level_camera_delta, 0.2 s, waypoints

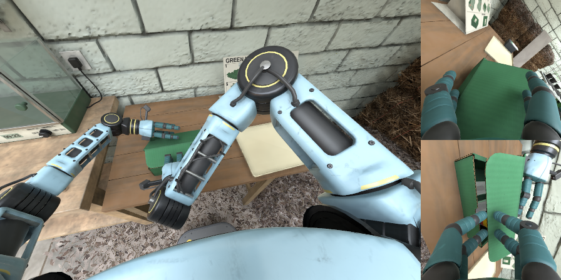R -118 450 226, -16 62 77, -12 -79 61, 9, tips 19 -14 131, 19 12 130, -19 13 131, -19 -13 131. L -157 467 386, 92 36 16, 37 -65 -67, 112, tips 18 66 131, 19 -66 131, -19 -66 130, -19 66 131. Base. Head -12 54. Camera 593, 0 81 59, 100 0 0

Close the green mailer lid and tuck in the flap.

R497523515508500502502t500500500i500502501m500500500r500500500 L500501500499500500500i500500500m500502501r500500500 B500500500
